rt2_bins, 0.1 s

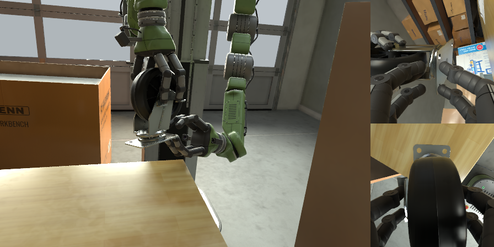R 511 -192 1009, 21 10 -97, -85 -48 -23, 60, tips 18 -40 146, 18 36 146, -18 37 146, -18 -46 147. L 516 -150 917, 38 -84 38, 43 -21 -88, 17, tips 19 16 147, 18 -17 146, -18 -17 146, -18 16 146. Camera 1105 -303 1183, -89 27 -37, 26 96 8

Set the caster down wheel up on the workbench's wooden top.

0 133 117 124 125 132 135 163 128 128 128 128 128 128 128 128 128 128 128 128 120 142 129 128 128 128 208 128 129 128 128 128 128 128 128 128 128 129 128
